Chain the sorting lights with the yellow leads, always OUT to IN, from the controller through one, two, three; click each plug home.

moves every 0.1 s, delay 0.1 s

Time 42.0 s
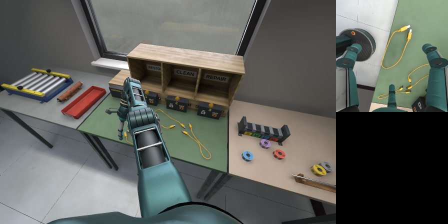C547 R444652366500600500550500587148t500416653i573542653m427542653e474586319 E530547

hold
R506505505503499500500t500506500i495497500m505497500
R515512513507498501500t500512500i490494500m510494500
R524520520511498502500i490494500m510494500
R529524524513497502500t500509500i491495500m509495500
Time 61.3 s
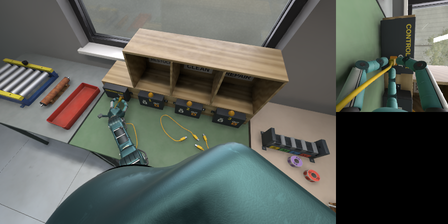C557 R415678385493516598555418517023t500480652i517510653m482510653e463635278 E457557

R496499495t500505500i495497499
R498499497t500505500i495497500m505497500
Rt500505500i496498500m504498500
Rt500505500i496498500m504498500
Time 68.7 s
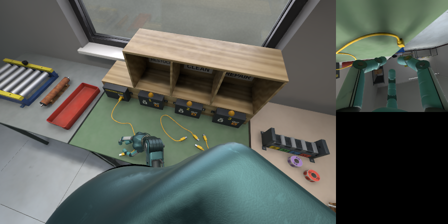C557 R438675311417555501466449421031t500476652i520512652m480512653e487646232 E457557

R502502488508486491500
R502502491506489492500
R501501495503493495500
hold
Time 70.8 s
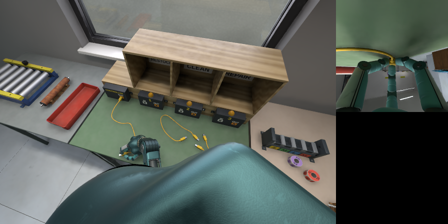C557 R436686305427567485485463408013t500484652i516509653m491505654e488646233 E457557

Rt500506498m508495495
Rt500506498i493496497
Rt500507497i492495496m509495495
Rt500507496i490495495m509494494
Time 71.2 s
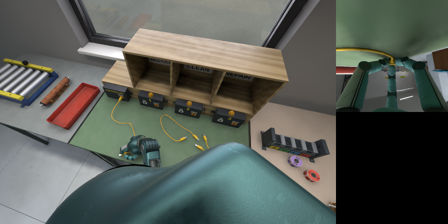C557 R436686305427566485485463408011t500486652i514508652m492505653e488646233 E457557

Rt500508496i489494494m510494494
R500499500500501500500t500509496i488493494m511493493
R501490502499502501500t500510496i487493493m512493493
R503482506497504502500t500510495i486492492
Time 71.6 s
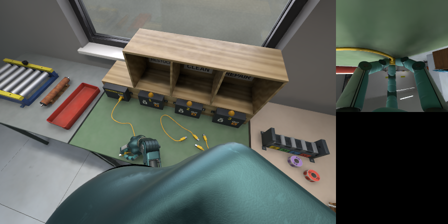C557 R436685305426566485485463408007t500486652i514508652m495503651e488646233 E457557

R505481512494508506500t500511495m506497497
R506485517491512509500m504498498
R508490522489516512500m503498498
R509493526487518513500i486491492
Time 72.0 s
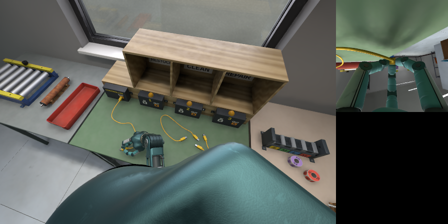C557 R437678309420559489478454414005t500487652i514508652m497502650e487646236 E457557

R510493527486519514500t500511494i487491492
R509493526487519514500t500512494i485490491m504498498
R509494525487519514500t500513492i483489489m506497496
R509495525487520514500t500515492i482487488m508496496
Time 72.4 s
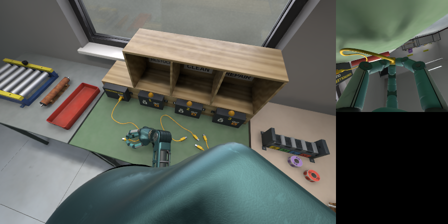C557 R441674322408538505468431435005t500487652i514508652m497502650e486646242 E457557

R508497524487520514500i481487487
R508498523487520514500t501515492i482487488m507496496
R507499521488520515500i482487488m506497496
R507499520488520515500t501513493i484488490m504498498
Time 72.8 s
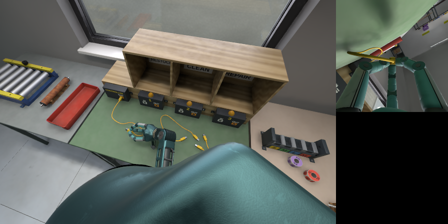C557 R445673332406523524469415458005t500487652i514508652m497501650e486646245 E457557

R507500519488520515500t501511494i487489491m501500499
R507500520488520515500t501511494i487488491
R506501520488520515500t501511494i487488491
R505500520488519515500t501512494i487488491
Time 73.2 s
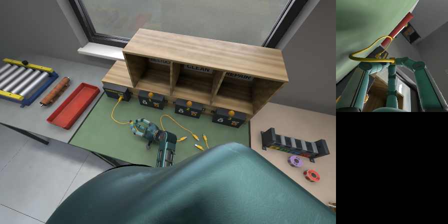C557 R448672343415507552483403485005t500487652i514508652m497502650e486646245 E457557

R505501519488519515500t501512494i487488491m502499500
R505502519488520515500t501512494i487488491
R504503518489520515500t501512494i487488491
R504503517489520516500t501512493i487487490
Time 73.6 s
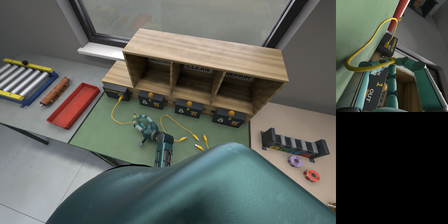C557 R450672351430501571501400503005t500487652i514508652m497502650e486646245 E457557

R503504517489520516500t501512493i487487490
R503504518489520516500t501512493i487487490
R503503518489519516500t501512493i487487490
R504503518489518515500t500509496i487493494m508495494
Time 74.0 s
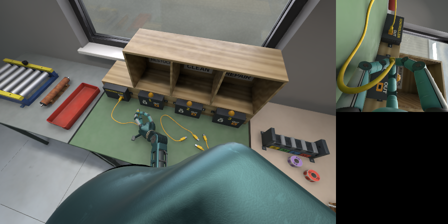C557 R453674360457501590530406515005t500487651i514508652m497502650e486646245 E457557

R504505518491516512500
R504506518493512509500
R505508518495507506500
R505508517498503503500
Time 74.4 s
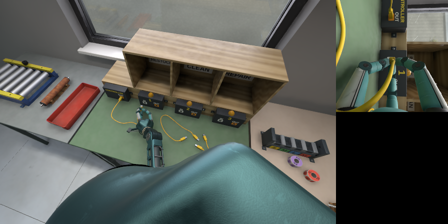C557 R455676368476507597549415518005t500486652i514508652m498501649e485646250 E457557

R503505510
hold
hold
hold
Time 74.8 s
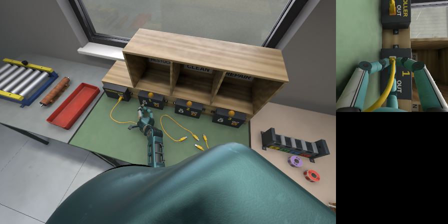C557 R456678372477508597551416518005t500486652i514508652m498501649e485646254 E457557

hold
R501501503500503501500
R502501505500505502500
R502500506500504502500
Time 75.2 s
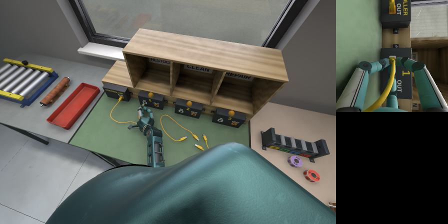C557 R456678372480507598552416517005t500486652i514508652m498501649e485645255 E457557

R502501506500502502500
R502501505500501501500
R502500505
R502500505
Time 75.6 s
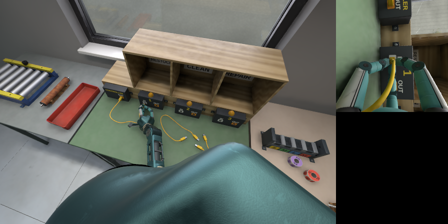C557 R457679375483507598554417515005t500486652i514508652m498501649e484645257 E457557

R501500504
Rt500511495i486492492m508496495
R500499503t500513494i484491491m509495494
Rt500514493i482490489m511494493
Rt500515492i481489488m511493492
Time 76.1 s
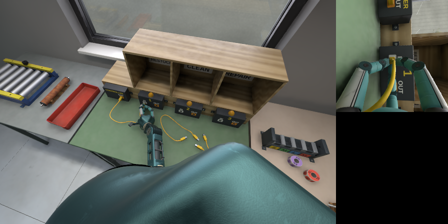C557 R458679376483507598554417516004t500486652i514508652m498501649e484645258 E457557

R500500503500501500500t500518490i478487485m515491489
R500500504498503500500t500526483i468481474m524486478
R499500506497504501500t500528481i466480471m526485475
R498500507498503501500t500528481
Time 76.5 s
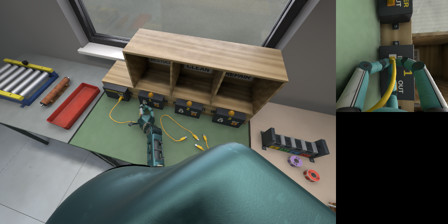C557 R458679376485508598554417516002t500487652i513508652m500500648e484645258 E457557

R498500509499502500500m523487477
R498500510
R497499511i466480471m522488479
R497500512t500525484i468482473m520488479
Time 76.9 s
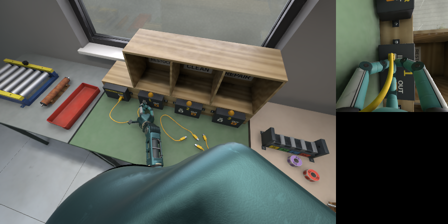C557 R458679378488510599555418515002t500490650i511507651m504498645e483645260 E457557

R497499513
R496499514
R496499515
R495499515
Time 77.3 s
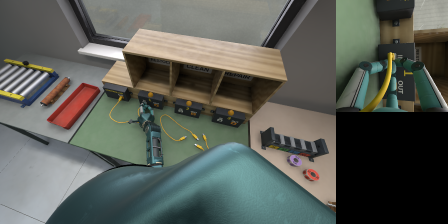C557 R458679379488511599555418516003t500489650i511506651m505497645e483644262 E457557

hold
hold
R496499513
R498499512
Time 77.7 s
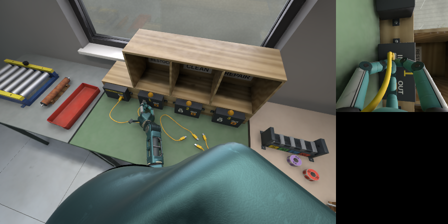C557 R458679380487511599555418516003t500489650i511506651m505497645e483644263 E457557

R500499511
R501499510
R501499508
R501499504
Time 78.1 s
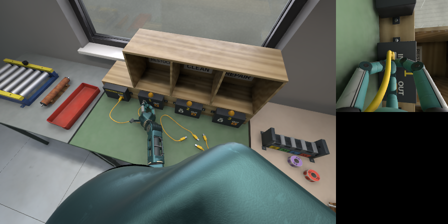C557 R460679380487511599555418516002t500489650i510506650m505497645e484644262 E457557

R503499504t500500502i499500502m492505508
R504499504
Rt500502502
R504498505t500505500i497498501
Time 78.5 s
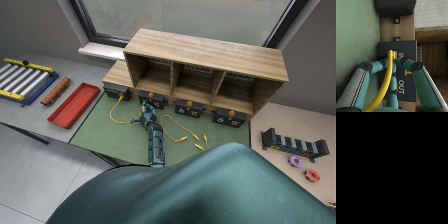C557 R461679380487511599555418516004t500487653i511507652m503498648e485644262 E457557

Rt500507499i496498500
Rt500509498
Rt500508498i495497500
hold
R501501501500500500500i494497499
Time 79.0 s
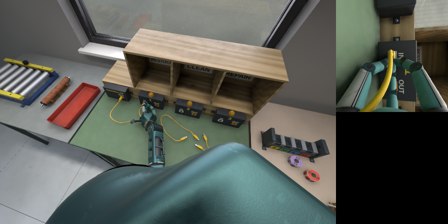C557 R462679379487511599555418516001t500488655i511506653m502499649e485644262 E457557

R501501502i493496499
Rt500518490i482490488m509495493
Rt500529482i470482475m521488481
Rt500535474i462478463m528484469
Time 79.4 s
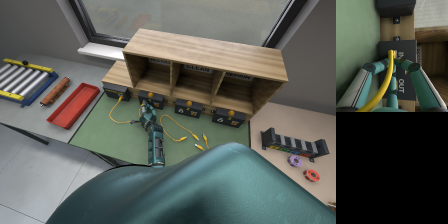C557 R461679379486510599554418516000t500489655i510506654m502499649e484644261 E457557

R500501500500500500500t500530479i468481471m523487476
Rt500524485i475486480m517490484
Rt500517490i483490487m509495491
Rt500510495i491495494m501499498
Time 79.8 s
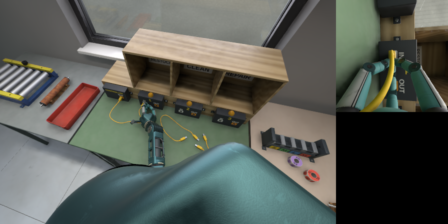C557 R461679378486510599554418516000t500490654i509505653m502499648e484644260 E457557

Rt500505497i497498498m496502501
Rt500504497i498499498m495503501
R500499502498500501500t500498498i502501499m490506503
Rt500491499i507504500m483510504
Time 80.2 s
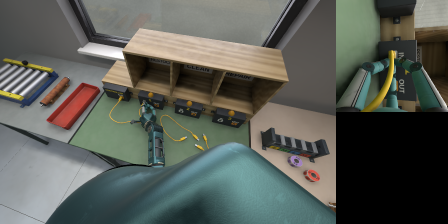C557 R461679379486511598555418516000t500488654i511506653m500500648e484644260 E457557

R500499501498500500500t500488500i509505501m482510504
R499499500498501500500t500491500i509505501
R498499499t500497500i504502500m490506503
R496500497499502500500t500501500m491505504
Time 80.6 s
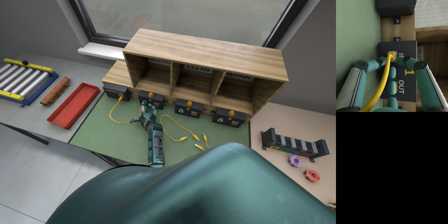C557 R461679379487514598555419519023t500478653i519511653m487508650e484644261 E457557

R493500494499502499500t500502500i499499500
R491500492499503499500m495503503
R489499490499503499500i498499500m500500501
R489500490499503499500m503498500
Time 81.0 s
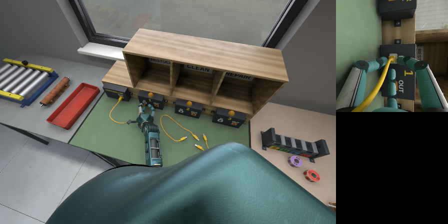C557 R458679376491515598555418518027t500480653i518511653m479512653e483645258 E457557

R490500491499503499500m504498499
R491499492499503499500t500505500i496498500m505497499
R493499493t500506500i495497500m506497499
R496500496500501499500t500506500
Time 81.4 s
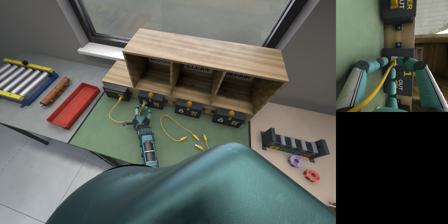C557 R454679372495517598555418517020t500482653i516509653m484509653e483645255 E457557

Rt500506500i495497500m505497500
Rt500506500i495497500m504497500
R500500500t500506500i495497500m504497500
Rt500506500i494497500m505497500
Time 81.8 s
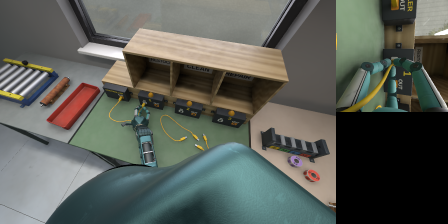C557 R453679371496517599554417516007t500489653i510506653m489506653e483645254 E457557

Rt500501499i494497499m501500499
Ri493496499
R500500501t500509496i491495495m509495495
Rt500521489i478487483m523486485
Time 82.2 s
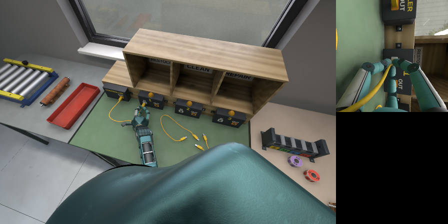C557 R453679371496517599554417516005t500489653i508504654m489507653e483645254 E457557

Rt500528483i470483473m532482475
Rt500523486i474485479m527485481
R499500501500500500500t500519490i479488484m521488486
Rt500515493i484491489m512493493
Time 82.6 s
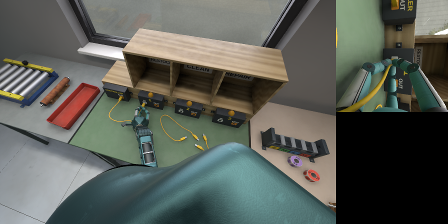C557 R453679371496517599554418516000t500490653i507504654m494503651e482646254 E457557

R500499502t500510496i490494493m507496497
R502497504t500509496i491495494m505497497
R502496507
R502497509
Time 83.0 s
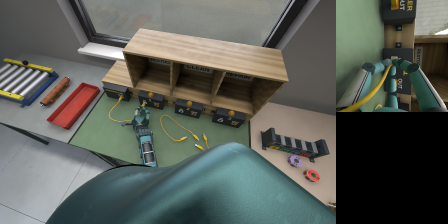C557 R453678372496517598554418516001t500490654i508504654m494504651e483646255 E457557

R503498510
R503497512
R503497512
R503496514
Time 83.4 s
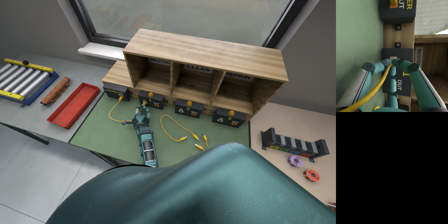C557 R454678374496518598554418517001t500490653i508504654m493504651e483645257 E457557

R503496514
R502495514
hold
R502495514
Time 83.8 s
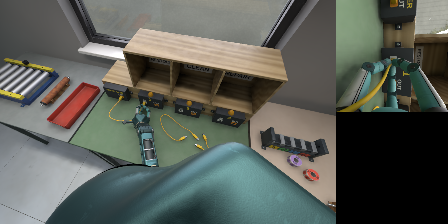C557 R455678374496518598554418518001t500490653i508504654m493504651e483645258 E457557

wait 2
R501496511
R501497507
R500498503
R499498500
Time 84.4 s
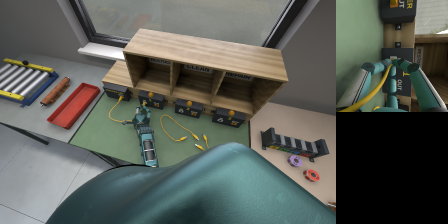C557 R454678374496518598554418517001t500490653i508504654m493504651e483645257 E457557

hold
R500499501
R500499501
hold
